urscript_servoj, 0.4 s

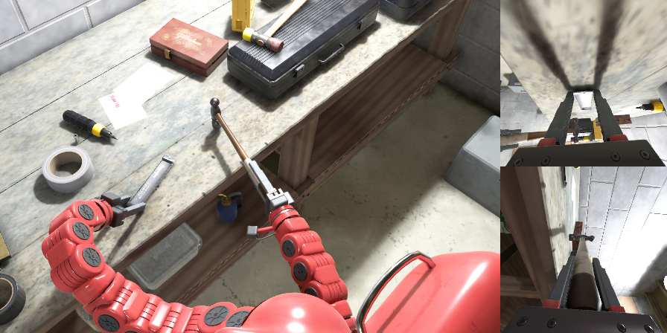R joints -17 10 -30 15 -19 -6 61, 569 421 79, 64 77 -2, 2 1 100, 31. L joints 60 18 22 17 79 -37 -57, 396 673 15, 71 -3 -71, 5 100 0, 35. Torso joints 544. Camera -78 172 1045, 55 22 -81, 40 -92 2
servoj([-0.2909, 0.1808, -0.5157, 0.2694, -0.3260, -0.1008, 1.0620]) # right
rq_move(157) # right
servoj([1.0454, 0.3197, 0.3876, 0.2994, 1.3772, -0.6407, -0.9911]) # left
rq_move(143) # left
set_torso([0.544])

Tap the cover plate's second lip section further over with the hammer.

servoj([-0.4444, 0.1796, -0.4496, 0.3431, 0.1996, -0.1863, 0.6701]) # right
rq_move(255) # right
servoj([1.0455, 0.3201, 0.3882, 0.3000, 1.3776, -0.6413, -0.9887]) # left
rq_move(174) # left
set_torso([0.542])
